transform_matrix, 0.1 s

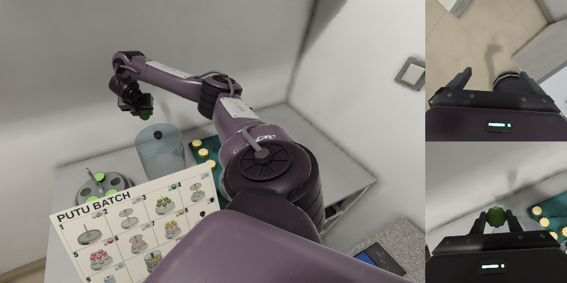R 608 -581 245, 25 -47 -85, -88 -47 0, 45. L 557 264 84, 10 0 -99, 0 -100 0, 110. Base. Head -66 45. Camera 90 -77 748, 28 -65 -71, -92 -40 0
right matrix: 0.398 -0.882 0.251 0.608 -0.747 -0.471 -0.469 -0.581 0.533 -0.001 -0.846 0.245; gripper: 0.045
left matrix: 0.995 0.000 0.104 0.557 0.000 -1.000 0.001 0.264 0.104 -0.001 -0.995 0.084; gripper: 0.110
base: 0.000 0.000 0.000
head: -1.157 0.779

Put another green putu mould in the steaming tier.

right matrix: 0.411 -0.874 0.259 0.635 -0.740 -0.486 -0.464 -0.536 0.532 -0.001 -0.847 0.246; gripper: 0.039
left matrix: 0.995 0.000 0.104 0.557 0.000 -1.000 0.001 0.263 0.104 -0.001 -0.995 0.084
